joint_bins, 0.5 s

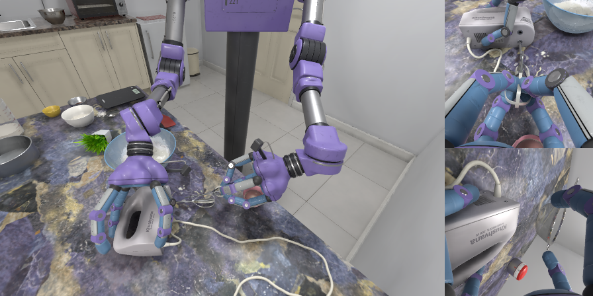R joints 21 9 78 26 -55 47, 813 -328 91, 79 1 -62, 51 -58 64, 137, tips 0 -84 178, 72 0 179, 0 72 179, -103 0 179. L joints 45 -12 34 80 -93 68, 693 -125 87, -3 -87 -50, -72 -33 61, 0, tips 0 6 171, 5 1 171, 4 -9 172, -11 0 172. Camera 1023 -154 544, -74 5 -67, 5 100 1

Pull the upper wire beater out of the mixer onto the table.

128 128 128 128 128 128 154 128 122 128 128 128 128 128 128 128 128 128 128 131 130 130 134 116 133 0 128 131 131 131 128 134 127 123 134 124 128 134
